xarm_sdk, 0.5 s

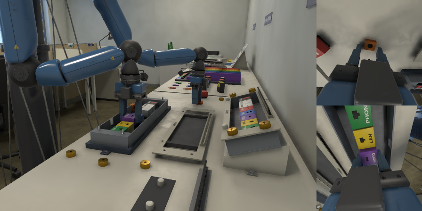R 353 -71 849, -1 -1 -100, -100 0 1, 44. L 521 374 817, -1 0 -100, -17 -99 1, 48. Base. Camera 664 -804 1118, -27 92 -27, 96 28 2
right.set_servo_cartesian([353.4, -71.3, 849.2, 179.5, -0.3, -90.0])
right.set_gripper_position(394)
left.set_servo_cartesian([521.4, 373.9, 817.5, 179.7, 0.3, -9.8])
left.set_gripper_position(431)
base.move(0.0, 0.0, 0.0)

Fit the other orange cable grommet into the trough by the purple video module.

right.set_servo_cartesian([353.2, -71.0, 819.5, 179.9, -0.2, -90.2])
right.set_gripper_position(308)
left.set_servo_cartesian([521.0, 373.9, 813.7, 179.6, 0.0, -9.8])
left.set_gripper_position(223)
base.move(0.0, 0.1, 0.0)
